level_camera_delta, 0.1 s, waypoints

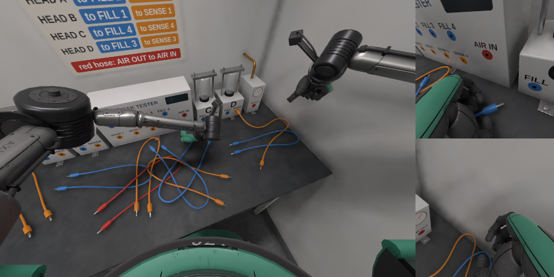R 302 299 420, -15 96 22, 82 -1 57, 13, tips 18 27 107, 17 67 108, 7 43 74, -10 40 66, -21 40 59. L -55 485 406, 13 93 36, 94 0 -34, 13, tips 17 -27 107, 18 -67 108, 6 -44 75, -10 -40 66, -21 -39 60. Base. Head 0 47. Camera 1349, 0 78 63, 100 0 0

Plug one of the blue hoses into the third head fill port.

R500499500499500501501t500500500i500500500m500500500r500500500l500500500 L501521508500500500501t500501500i500501500m500500500r499500500l501500500 B500500499 E498497
